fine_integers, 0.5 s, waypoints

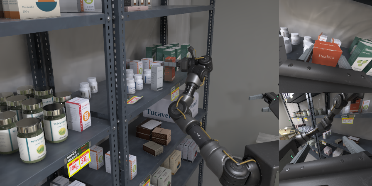R 371 -52 326, 8 99 -7, 98 -7 16, 110. L 679 320 502, 66 75 -4, 75 -66 0, 71. Camera -750 855 838, 92 -23 -32, -25 -97 -1
37131,-5235,32630,-12446,-13473,-13433,11000,67901,32046,50212,-17529,-7946,-16883,7121

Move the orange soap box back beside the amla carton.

37138,-5305,32622,-12442,-13467,-13441,11000,67515,33074,48828,-17935,-7466,-17262,6137
